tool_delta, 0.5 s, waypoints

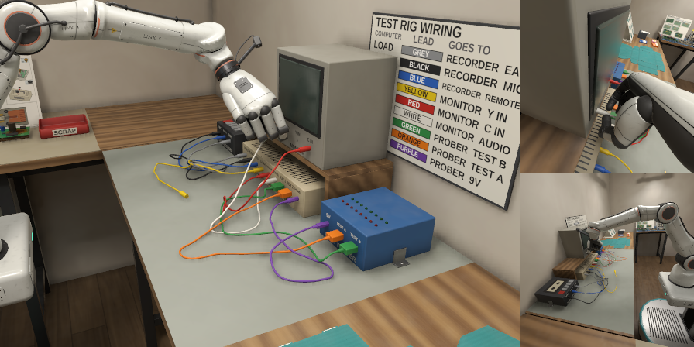R 42 374 1073, 37 91 19, 42 2 -91, 2, tips 24 49 154, 25 84 156, 9 61 100, -14 58 92, -30 56 83. Base. Camera 519, 0 40 92, 100 0 0

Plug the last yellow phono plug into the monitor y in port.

R500500500500500500501t501500501i500500500m500501505r500500502l500500500 B499501500
